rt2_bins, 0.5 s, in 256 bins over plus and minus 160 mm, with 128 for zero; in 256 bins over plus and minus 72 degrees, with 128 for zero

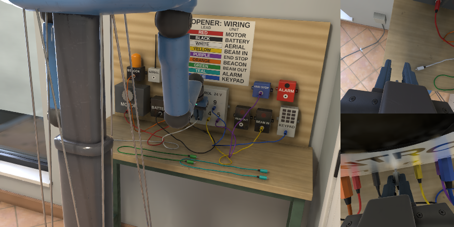R 590 -181 105, 44 -1 -90, -1 -100 0, 13. L 368 310 185, 39 0 -92, 1 -100 0, 27. Base. Camera -986 -597 699, 89 32 -34, 35 -94 3

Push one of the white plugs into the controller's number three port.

0 138 128 128 128 128 128 255 128 128 128 128 128 128 183 128 128 128
